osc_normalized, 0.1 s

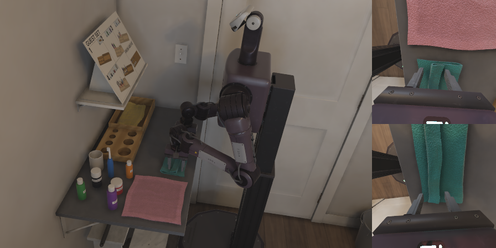R 294 -99 33, 0 1 -100, 100 3 0, 53. L 295 98 32, 0 1 -100, 100 3 0, 53. Base. Camera 73 1323 1160, 13 -81 -57, -98 -20 7

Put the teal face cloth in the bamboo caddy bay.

[-0.017, -0.001, 0.000, 0.000, 0.000, 0.000, 0.03, -0.017, 0.000, -0.002, 0.000, 0.000, 0.000, 0.03, 0.000, 0.000, 0.000]
